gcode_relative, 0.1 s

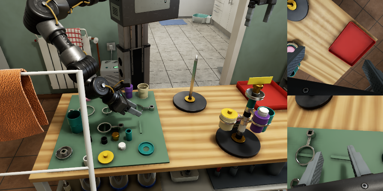R 522 -309 100, 7 71 -70, 100 -10 1, 47. L 562 264 393, 0 0 -100, 0 100 0, 110. Base. Camera 1121 -602 647, -71 39 -58, 48 87 0

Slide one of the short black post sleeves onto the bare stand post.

T1 G91 G1 X3.5 Y-23.1 Z-1.2 A0.1 B-0.1 C1.5 S46.8
